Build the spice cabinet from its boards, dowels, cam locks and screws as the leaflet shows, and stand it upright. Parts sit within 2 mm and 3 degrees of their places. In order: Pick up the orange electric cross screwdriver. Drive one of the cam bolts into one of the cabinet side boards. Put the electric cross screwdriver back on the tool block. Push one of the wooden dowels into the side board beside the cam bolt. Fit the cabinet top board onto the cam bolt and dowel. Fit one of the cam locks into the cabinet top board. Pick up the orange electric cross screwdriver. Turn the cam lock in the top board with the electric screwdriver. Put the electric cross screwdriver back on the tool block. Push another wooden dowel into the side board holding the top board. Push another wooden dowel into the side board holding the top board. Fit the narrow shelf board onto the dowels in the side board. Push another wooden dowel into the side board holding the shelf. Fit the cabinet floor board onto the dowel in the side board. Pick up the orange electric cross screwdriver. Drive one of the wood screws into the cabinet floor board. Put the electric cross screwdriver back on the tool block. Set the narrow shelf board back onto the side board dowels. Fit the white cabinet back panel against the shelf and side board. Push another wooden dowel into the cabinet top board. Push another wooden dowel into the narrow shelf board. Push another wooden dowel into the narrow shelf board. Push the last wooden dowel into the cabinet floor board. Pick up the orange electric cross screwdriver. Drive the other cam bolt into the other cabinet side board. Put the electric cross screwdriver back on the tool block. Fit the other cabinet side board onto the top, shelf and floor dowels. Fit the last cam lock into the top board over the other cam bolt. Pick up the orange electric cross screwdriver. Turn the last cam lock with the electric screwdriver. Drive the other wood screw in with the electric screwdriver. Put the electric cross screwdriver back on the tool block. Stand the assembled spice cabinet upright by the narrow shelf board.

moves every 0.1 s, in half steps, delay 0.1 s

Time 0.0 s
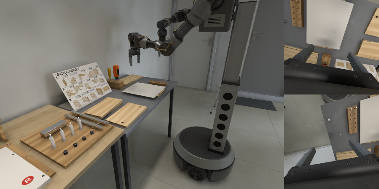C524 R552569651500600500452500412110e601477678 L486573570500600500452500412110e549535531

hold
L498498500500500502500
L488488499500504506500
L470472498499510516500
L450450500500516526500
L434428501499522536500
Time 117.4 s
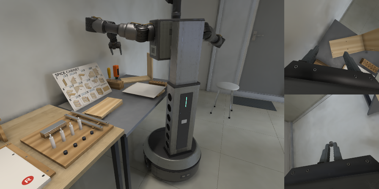C524 R603556718444557560426499433012e689537642 L436562645506590542599500486080e410493560

R500498502
hold
hold
B500500505
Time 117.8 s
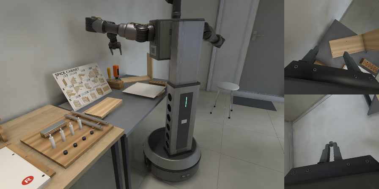C524 R603557718444557560426499433012e689537642 L436563645506590542599499486080e410494559

B500500514
B500500524
R496498498 L498500498 B500500534
R496498498 B500500543
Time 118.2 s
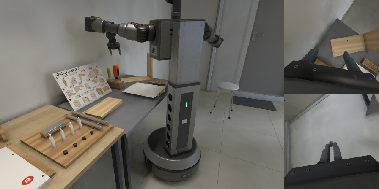C524 R597557719442557558429499430012e685537647 L433563641505590542599500490080e409494554

L498500496 B500500552
R498500500 B500500559
B500500566
L498500498 B500500571
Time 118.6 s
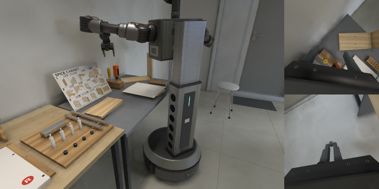C524 R570557722434557549440499420012e668537663 L420563619498590543600500505080e409494530

R498498498 B500500577
R498498498 B500500580
B500500582
B500500584
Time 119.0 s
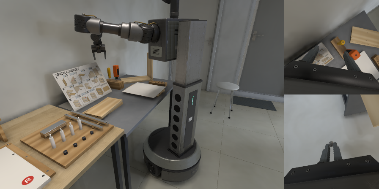C524 R530557718425557534459499409012e639538682 L406563585489590541596499526080e416494495

B500500584
B500500581
B500500578
L502498500 B500500575
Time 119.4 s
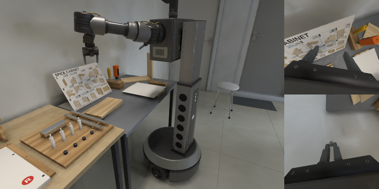C524 R489557703419557515482500402012e603538695 L400563544480590538587499549080e431494460

B500500570
B500500564
B500500556
R502500502 L500500502 B500500548
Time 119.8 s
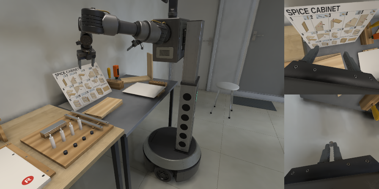C524 R457557683418557497503500400012e570538698 L404563509472590532575499566080e452494433

B500500540
B500500530
R502500502 L500498502 B500500521
L500498504 B500500511
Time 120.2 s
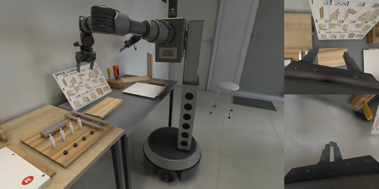C524 R442557669419557488514500401012e551538697 L408563491469590529567499574080e465494420

R504500504
R502500504
L500500502
hold
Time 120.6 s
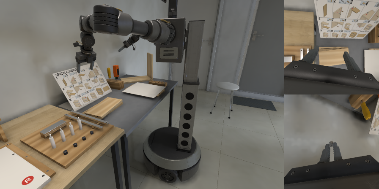C524 R439557666419557486517500401012e549537697 L410563486468590528565499576080e468494418

hold
hold
hold
R500500496504498500540
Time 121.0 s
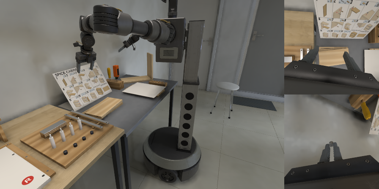C524 R438557666419557486517500401012e549537697 L410563487468590528565499576080e467494418

R492504475526482498540
R484506451548464494540
R479506437558454492540
R477506438560452491530
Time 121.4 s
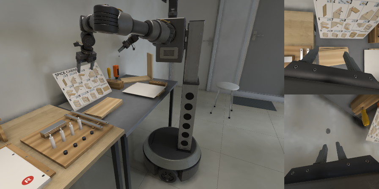C524 R437557661422561486529516406035e543537696 L410562487468590528565500576080e467494418

R479508437558450494500e426452482
R481508437558448494500e431434483
R483506439556448492500e432428481
R481506437554444492500e430426471
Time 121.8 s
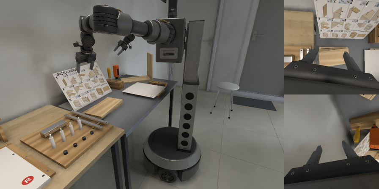C524 R433559648430570487560548436065e527528692 L410563487468590528565500576080e467494418

R479506437551442490500e431426467
R481506437549442490500e433430461
R481506437547440490500e432434451 Le500496500
R483506439545440491500e436436447
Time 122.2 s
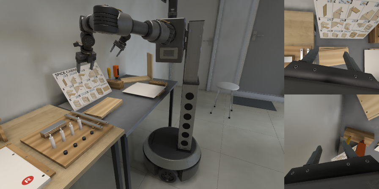C524 R428560635440579489580559487065e513513685 L410563487468590528565500576080e467494418

R483506437543438491500e437442441
R483506437541436491500e439452434
R485510437539434489500e447448434
R489508437537434489500e449452430
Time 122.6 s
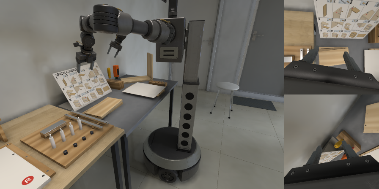C524 R425562622450586491577549540065e500502673 L410563487468590528565500576080e467493418

R493510436535432489500e453464429
R499514434533430489500
R499514434531430488500
R499512436529430488500
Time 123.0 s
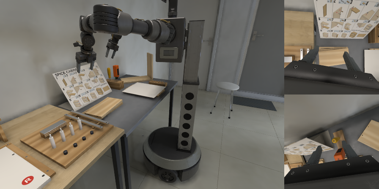C524 R423565609462592492549527583065e490494659 L410563487468590528565500576080e467493418

R499514434527428488500e468464416
R499514434525428488500e471464412
R499512436523426486500e473476410
R503512440519426487500e478486417
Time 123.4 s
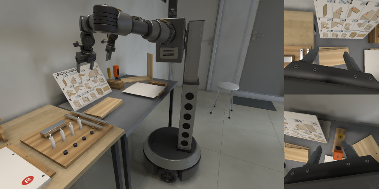C524 R423567597472596494509509599065e483488642 L410563487468590528565500576080e467493418

R519514462517426487500
R538516493515426487500
R552516522513424485500
R555512540509426483500
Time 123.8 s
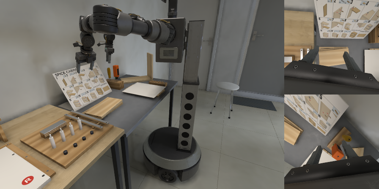C524 R426571587486599497451496587065e480485630 L409563486468590528565499576080e467493418

R556510546507426483500
R551512542505430484500
R532516526503454490500
R511518509502482496500
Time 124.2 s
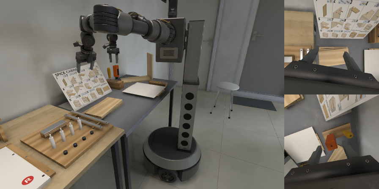C524 R437573596499600499414500550065e482482635 L410563487468590528565500576080e467493418

R502514502
hold
hold
hold
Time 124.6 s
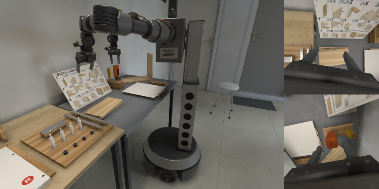C524 R439576597501600499410501543065e482483636 L410563487468590528565499576080e467493418

R500526500
R500554500500498500500
R500570500500496500500
R500568500
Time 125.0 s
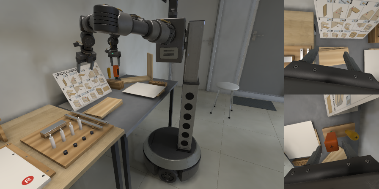C524 R439583597501600499409501543065e481487636 L410563487468590528565499576080e467493418

R500568502500498502500
R502562500500496502500
R502538500
R500516500
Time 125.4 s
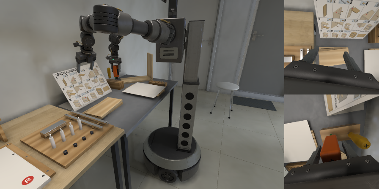C524 R439596597500600499408501540065e479496635 L410563487468590528565500576080e467493418

hold
R500498502500500500460
R500498502500500500460
R500498500500500500460
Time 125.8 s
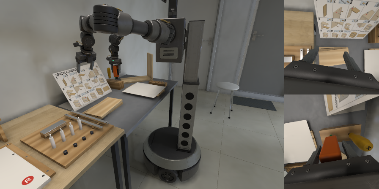C524 R439597597500600499408500540065e478498635 L410563487468590528565499576080e467493418

R502500500500500500460
R502500500500500500460
R500500500500500500490
R500496500500500500490
R500474500500500500490
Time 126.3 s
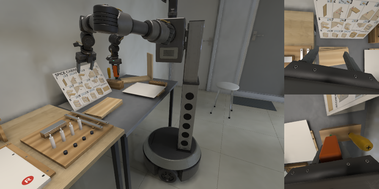C524 R439597597500600499408500540042e478497635 L410563487468590528565499576080e467493418

R500448500
R500432500
R502432500
R502432500
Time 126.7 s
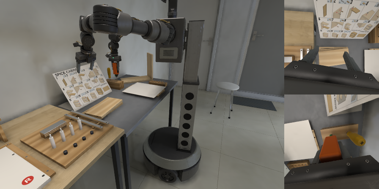C524 R439589597500600499408500540042e480492636 L410563487468590528565499576080e467493418

R500436500
R500458500
R500484500
hold
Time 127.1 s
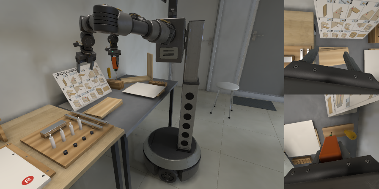C524 R439577597500600499408500540042e482484636 L410563487468590528565499576080e467493418

hold
B496500500
B486500500
B471500501
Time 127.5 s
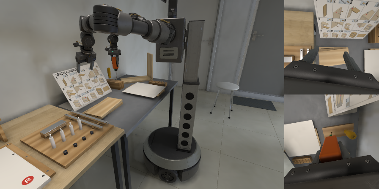C524 R439577597500600499408500540042e482484636 L410563487468590528565499576080e468493418

B458500501
B448500501
B442500501
B441500501
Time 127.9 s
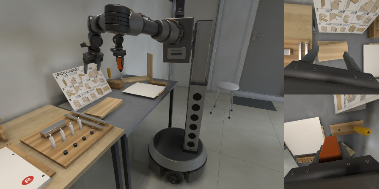C524 R454577593500600499408501540042e498484631 L425563482468591528565499576080e484493413

B444500500
B452500500
B465500500
B480500501
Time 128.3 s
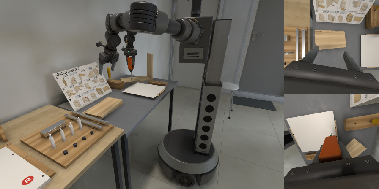C524 R478577586500600500408500540042e520484625 L449562475468590528565500576080e506493407

B494500503
B504500512
B511500526
R498498496500500498500 L500502496 B516501542
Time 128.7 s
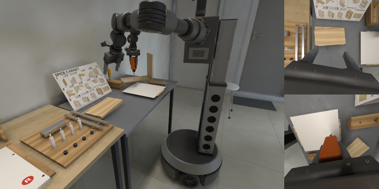C524 R481577584500600499408500539042e523484623 L454562473467590528564500577080e512493405

B521501555
B524501564
R498498496 B526502570
R498500500 L498500500 B528502575
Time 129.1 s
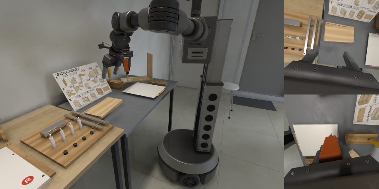C524 R466577565501600499403501525042e502484610 L456563451464590522552500586080e524493393

B528502573
B527502570
B524501564
L504498502 B521501555
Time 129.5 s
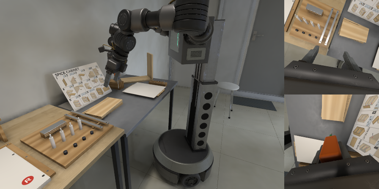C524 R450577534501600500400501503042e476484586 L465563420460590514532499595080e545493379

B516501542
B511501530
R502496506 L500496506 B505500514
L498496506 B502500500
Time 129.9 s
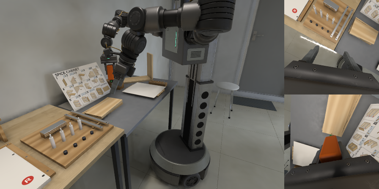C524 R444577514501600500401501490042e463484569 L474563403458590509519499598080e558494372

B501500490
B503500482
B505500474
R498500502 L498502500 B507500465
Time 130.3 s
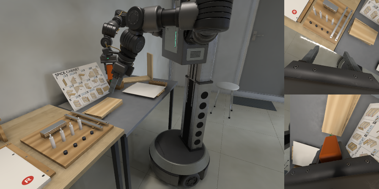C524 R443577517501600500400501492042e462484571 L470562406458590509521499598080e554493373

L498502502 B508500458
L498500504 B509500451
R500496504 B510500445
R500496504 B511500439
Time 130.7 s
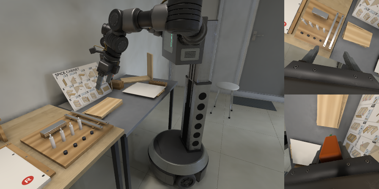C524 R439577533501600500400501503042e465484585 L453563419460590514532499595080e532493377

R500498502500502500500 L500498502 B512499432
R500498502 B513499427
B515499424
B515499422
